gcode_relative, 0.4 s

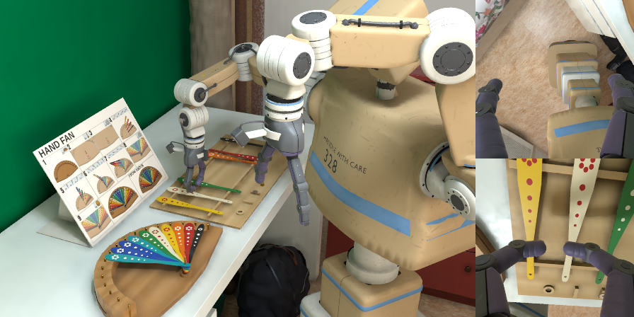R 249 -534 784, 1 0 -100, -73 -69 0, 18, tips 0 -18 130, 0 17 130. L 373 167 1168, 0 0 -100, 0 -100 0, 126, tips 0 75 146, 0 -74 147. Base. Camera 815 899 1678, -39 -80 -46, -90 44 0

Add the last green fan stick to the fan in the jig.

T1 G91 G1 X-54.1 Y-55.4 Z-10.0 A0.2 B0.2 C-2.4 S18.3
T2 G91 G1 X-0.4 Y0.0 Z0.0
